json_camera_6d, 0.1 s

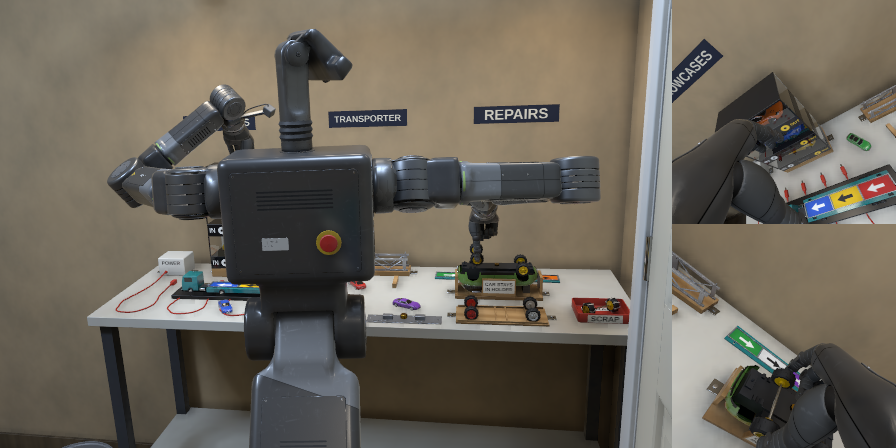R 382 69 1732, 6 94 34, 18 -35 92, 55, tips 15 -1 125, 16 94 126, 7 43 70, -10 41 62, -21 39 56. L -242 -143 1752, 5 97 26, -5 26 -97, 96, tips 15 12 123, 21 -106 124, 4 -106 125, -13 -107 122, -28 -104 102. Base. Camera 669, -5 -96 -26
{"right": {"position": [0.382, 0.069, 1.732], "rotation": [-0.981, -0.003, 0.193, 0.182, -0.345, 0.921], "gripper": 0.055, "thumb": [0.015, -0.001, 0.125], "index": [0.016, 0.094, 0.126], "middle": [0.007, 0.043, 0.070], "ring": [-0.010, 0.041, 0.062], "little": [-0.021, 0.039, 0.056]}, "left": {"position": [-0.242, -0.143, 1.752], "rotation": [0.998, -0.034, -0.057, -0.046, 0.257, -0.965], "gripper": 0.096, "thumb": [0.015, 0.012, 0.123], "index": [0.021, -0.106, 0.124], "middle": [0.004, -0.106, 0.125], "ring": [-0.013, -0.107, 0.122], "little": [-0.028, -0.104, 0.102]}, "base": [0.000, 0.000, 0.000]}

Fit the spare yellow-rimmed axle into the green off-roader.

{"right": {"position": [0.376, 0.063, 1.757], "rotation": [-0.979, -0.002, 0.202, 0.189, -0.367, 0.911], "gripper": 0.040, "thumb": [0.015, 0.002, 0.125], "index": [0.016, 0.092, 0.126], "middle": [0.007, 0.043, 0.070], "ring": [-0.010, 0.041, 0.062], "little": [-0.021, 0.039, 0.057]}, "left": {"position": [-0.243, -0.143, 1.753], "rotation": [0.998, -0.034, -0.057, -0.046, 0.257, -0.965], "gripper": 0.096, "thumb": [0.015, 0.012, 0.123], "index": [0.021, -0.106, 0.124], "middle": [0.004, -0.106, 0.125], "ring": [-0.013, -0.107, 0.122], "little": [-0.028, -0.104, 0.102]}, "base": [0.000, 0.000, 0.000]}
